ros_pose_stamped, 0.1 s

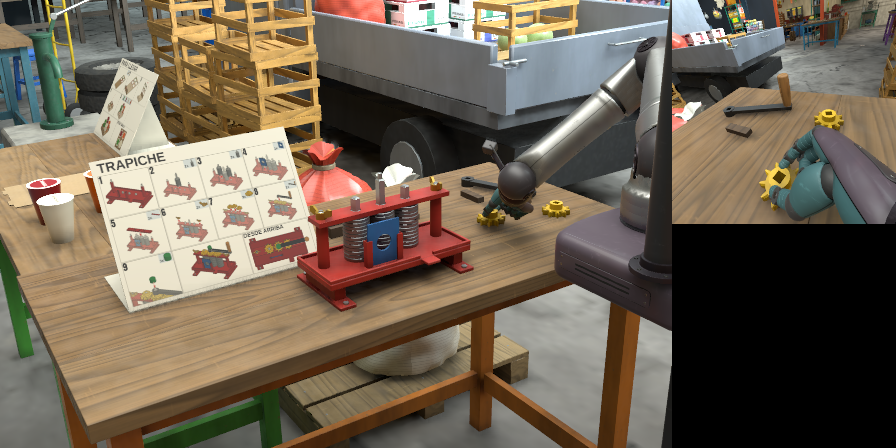R 582 -80 39, 70 12 -71, 16 -99 -1, 12, tips 15 28 124, 16 65 125, 6 44 63, -10 41 57, -22 41 51. Base. Camera -736 1049 707, 81 -44 -37, -49 -87 -5
pose: {position: {x: 0.5821, y: -0.0797, z: 0.0392}, orientation: {x: -0.921, y: -0.073, z: -0.382, w: 0.033}}
gripper: {position: 0.0115}
thumb: {thumb_x: 0.0150, thumb_y: 0.0280, thumb_z: 0.1241}
index: {index_x: 0.0157, index_y: 0.0653, index_z: 0.1250}
middle: {middle_x: 0.0064, middle_y: 0.0437, middle_z: 0.0634}
ring: {ring_x: -0.0096, ring_y: 0.0405, ring_z: 0.0572}
little: {little_x: -0.0216, little_y: 0.0406, little_z: 0.0514}
base: {forward: 0.0000, left: 0.0000, turn_left: 0.000}

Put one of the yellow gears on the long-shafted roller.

pose: {position: {x: 0.5807, y: -0.0749, z: 0.0790}, orientation: {x: -0.914, y: -0.133, z: -0.379, w: 0.055}}
gripper: {position: 0.0000}
thumb: {thumb_x: 0.0196, thumb_y: 0.0647, thumb_z: 0.1075}
index: {index_x: 0.0221, index_y: 0.0281, index_z: 0.1059}
middle: {middle_x: 0.0063, middle_y: 0.0447, middle_z: 0.0624}
ring: {ring_x: -0.0097, ring_y: 0.0406, ring_z: 0.0571}
little: {little_x: -0.0213, little_y: 0.0406, little_z: 0.0511}
base: {forward: 0.0000, left: 0.0001, turn_left: 0.000}
